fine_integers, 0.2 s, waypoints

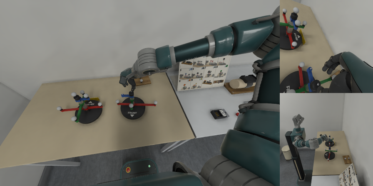R 478 -4 242, 1 0 -100, 78 63 0, 37, tips 15 21 124, 24 73 125, 7 73 125, -9 40 65, -21 39 59. Base. Head -8 52. Camera 128 -15 631, 61 -8 -79, -14 -99 0
47803,-392,24212,13459,28320,32,3741,1508,2063,12435,2387,7288,12523,659,7320,12499,-949,4014,6548,-2119,3875,5940,0,0,0,-1395,9073

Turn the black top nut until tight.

47670,-1206,22803,11520,29151,-89,3789,1519,2059,12436,2383,7277,12519,660,7302,12494,-958,3962,6481,-2115,3938,5862,-4,1,3,-1383,9071
